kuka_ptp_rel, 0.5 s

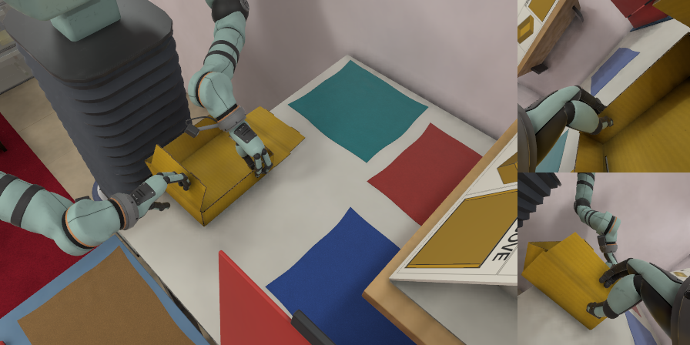R joints 48 50 -64 71 -50 63 62, 475 -144 84, 1 50 -87, 2 87 50, 40, tips 13 13 104, 18 65 105, 3 66 106. L joints 35 12 -46 84 12 -83 88, 531 34 43, 22 1 -97, -97 -8 -22, 0, tips 12 -36 103, 18 -44 105, 2 -46 105. Torso joints 313. Base. Camera 915 -333 780, -42 41 -81, 71 71 -1

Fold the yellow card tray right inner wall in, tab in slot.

R: PTP_REL {A1 -0.38, A2 -1.14, A3 0.34, A4 -0.27, A5 0.54, A6 -0.38, A7 -0.30}
R: GRIP(39.3)
L: GRIP(0.3)
